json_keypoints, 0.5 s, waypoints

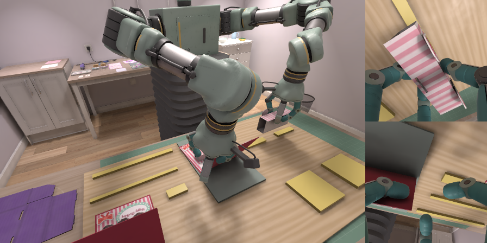R 576 -241 117, -27 0 -96, -24 -97 7, 48, tips 0 -32 133, 28 16 133, -28 16 133. L 509 103 109, -13 1 -99, -99 1 13, 28, tips 0 29 146, 14 -12 143, -14 -12 143. Base. Camera 857 -430 459, -77 36 -53, 45 89 -6
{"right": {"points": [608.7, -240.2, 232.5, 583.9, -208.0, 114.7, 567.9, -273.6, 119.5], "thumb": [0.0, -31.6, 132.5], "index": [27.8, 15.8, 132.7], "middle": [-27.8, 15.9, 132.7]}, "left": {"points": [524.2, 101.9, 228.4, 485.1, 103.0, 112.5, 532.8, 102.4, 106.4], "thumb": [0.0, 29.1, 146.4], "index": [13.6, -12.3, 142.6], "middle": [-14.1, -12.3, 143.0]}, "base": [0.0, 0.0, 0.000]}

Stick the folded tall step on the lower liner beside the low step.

{"right": {"points": [608.6, -241.3, 232.3, 583.8, -209.1, 114.4, 567.9, -274.4, 119.2], "thumb": [0.0, -31.3, 132.4], "index": [28.1, 16.2, 132.6], "middle": [-27.2, 15.5, 132.6]}, "left": {"points": [519.4, -105.4, 225.6, 488.1, -105.6, 108.5, 521.2, -105.3, 104.4], "thumb": [0.0, 17.5, 142.4], "index": [12.5, -6.4, 141.0], "middle": [-11.6, -6.6, 141.2]}}
